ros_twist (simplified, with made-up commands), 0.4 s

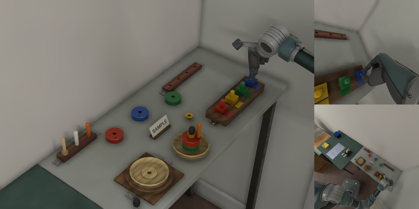R 248 -668 77, -1 -1 -100, 26 -96 1, 1, tips 16 35 124, 16 60 126, 6 44 68, -10 41 61, -22 40 55. Base. Camera 310 770 1077, 14 -76 -63, -98 -19 2

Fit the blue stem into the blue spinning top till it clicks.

twist: {linear: {x: -0.003, y: 0.001, z: -0.020}, angular: {x: 0.00, y: 0.00, z: 0.00}}
gripper: {position: 0.001}
thumb: {thumb_x: 0.000, thumb_y: 0.000, thumb_z: 0.000}
index: {index_x: 0.000, index_y: 0.000, index_z: 0.000}
middle: {middle_x: 0.000, middle_y: 0.000, middle_z: 0.000}
ring: {ring_x: 0.000, ring_y: 0.000, ring_z: 0.000}
little: {little_x: 0.000, little_y: 0.000, little_z: 0.000}
cmd_vel: {linear: {x: 0.000, y: 0.000}, angular: {z: 0.000}}
